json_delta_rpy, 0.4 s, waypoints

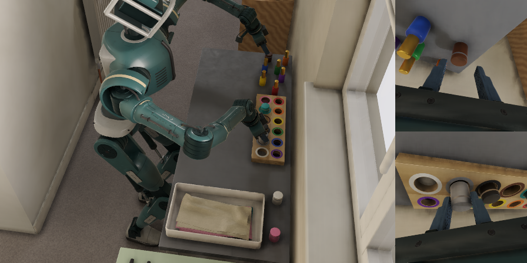R 525 -65 58, 42 22 -88, -45 89 0, 33. L 483 462 74, 44 17 -88, -34 94 1, 50. Base. Camera 491 -1268 1399, -12 65 -75, 98 19 0

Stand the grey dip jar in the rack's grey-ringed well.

{"right": {"position": {"x": 0.3, "y": -0.6, "z": -10.0}, "grip": 0.00}, "base": {"forward": 0.0, "left": -0.2, "turn_left": 0.0}}
